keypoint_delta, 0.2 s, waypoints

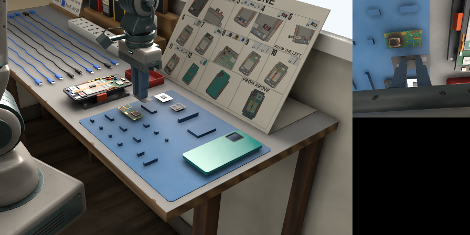R -72 460 906, 1 100 0, -63 0 78, 15. Camera 509, 2 50 86, 100 -3 0

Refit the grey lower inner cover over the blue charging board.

R453488508491499511509499488
